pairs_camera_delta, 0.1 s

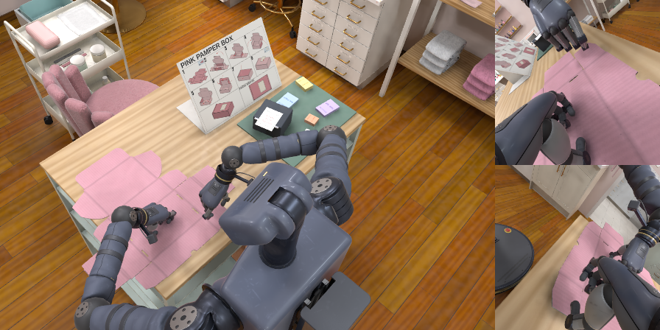R -101 154 1552, 2 53 85, -68 63 -38, 23, tips 16 21 105, 16 75 108, 6 43 74, -10 40 66, -21 39 60. L -289 216 1557, -3 58 82, -68 59 -44, 25, tips 16 -19 106, 16 -75 107, 6 -44 74, -10 -40 66, -21 -39 60. Base. Camera 2233, 3 -59 -81

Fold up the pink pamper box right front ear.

R: position x=+11 y=-4 z=+23 rotation rx=-6.1 ry=-4.3 rz=+2.8 grip=+1 thumb thumb_x=+0 thumb_y=-1 thumb_z=+1 index index_x=+0 index_y=+0 index_z=+0 middle middle_x=+0 middle_y=+0 middle_z=+0 ring ring_x=+0 ring_y=+0 ring_z=+0 little little_x=+1 little_y=-1 little_z=+0 | L: position x=+0 y=+11 z=+14 rotation rx=-0.8 ry=+0.1 rz=+0.1 grip=+5 thumb thumb_x=-1 thumb_y=+1 thumb_z=+2 index index_x=-2 index_y=-6 index_z=+4 middle middle_x=+0 middle_y=+0 middle_z=+1 ring ring_x=+0 ring_y=+0 ring_z=+0 little little_x=+0 little_y=+1 little_z=-1 | base forward=+0 left=+0 turn_left=+0.0
